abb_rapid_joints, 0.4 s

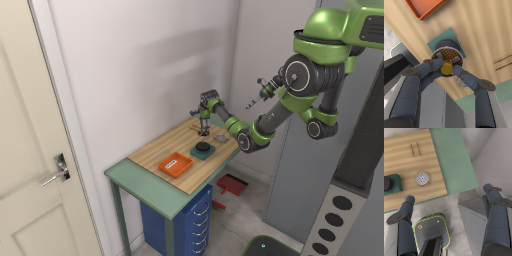R joints 33 -10 133 46 -104 75, 443 -342 1134, 50 -17 -85, -20 -98 8, 126, tips 0 -75 146, 12 74 147, -12 74 147. L joints -25 23 79 9 -62 167, 610 -48 1029, 0 -1 -100, 80 -60 0, 16, tips 0 17 145, 12 -17 147, -12 -16 147. Torso joints 812. Base. Camera -57 962 1795, 50 -68 -53, -80 -60 2
T_ROB_R: MoveAbsJ [32.7,-10.4,132.9,45.6,-103.8,74.8], vmax, fine, tool0;
T_ROB_R: g_MoveTo 126.1;
T_ROB_R: Set_thumb [0.0,-74.9,145.6];
T_ROB_R: Set_index [11.5,73.7,146.7];
T_ROB_R: Set_middle [-11.5,73.7,146.7];
T_ROB_L: MoveAbsJ [-25.4,22.6,78.9,8.7,-62.2,167.2], vmax, fine, tool0;
T_ROB_L: g_MoveTo 16.0;
T_ROB_L: Set_thumb [0.0,16.6,145.0];
T_ROB_L: Set_index [11.5,-16.5,146.6];
T_ROB_L: Set_middle [-11.5,-16.3,146.6];
Set_torso [812.0];
Set_base [0.0,0.0,0.0];

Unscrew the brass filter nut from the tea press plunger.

T_ROB_R: MoveAbsJ [32.7,-10.4,132.8,45.6,-103.8,74.9], vmax, fine, tool0;
T_ROB_R: Set_thumb [0.0,-74.8,145.6];
T_ROB_R: Set_index [11.5,73.6,146.8];
T_ROB_R: Set_middle [-11.5,73.6,146.8];
T_ROB_L: MoveAbsJ [-21.4,27.5,71.4,33.3,-76.7,122.4], vmax, fine, tool0;
T_ROB_L: g_MoveTo 23.9;
T_ROB_L: Set_thumb [0.0,19.8,145.1];
T_ROB_L: Set_index [11.5,-20.7,146.8];
T_ROB_L: Set_middle [-11.5,-20.9,146.7];
